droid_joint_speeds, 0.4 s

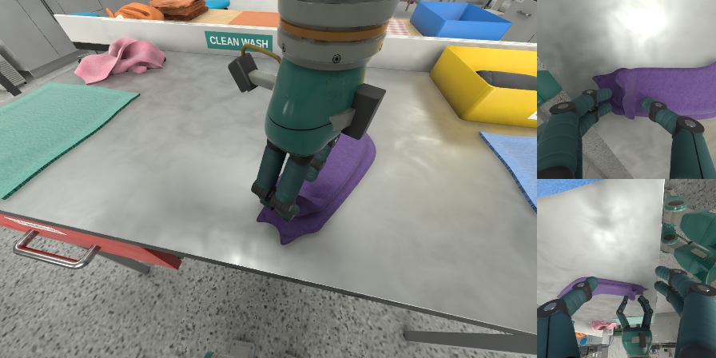R joints 106 95 -123 138 95 -32 -119, 301 -220 910, 9 45 -89, -99 17 -1, 79, tips 0 -48 145, 12 47 147, -12 47 147. L joints 98 32 -99 114 81 -64 -104, 323 7 842, 2 -1 -100, 88 -47 2, 40, tips 0 29 145, 12 -28 146, -12 -28 147. Torso joints 482. Base. Head 12 52. Camera 182 16 1030, 60 13 -79, 21 -98 0

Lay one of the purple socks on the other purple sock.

[0.00, 0.00, 0.00, 0.00, 0.00, 0.00, 0.00, 0.37, 0.000, 0.000, 0.000, 0.000, 0.000, 0.000, 0.000, 0.000, 0.000, 0.03, -0.04, 0.06, -0.18, 0.20, -0.05, -0.20, 0.68, 0.000, 0.000, 0.000, 0.000, 0.000, 0.000, 0.000, 0.000, 0.000, 0.000, 0.000, 0.000, 0.000, 0.00, 0.00]
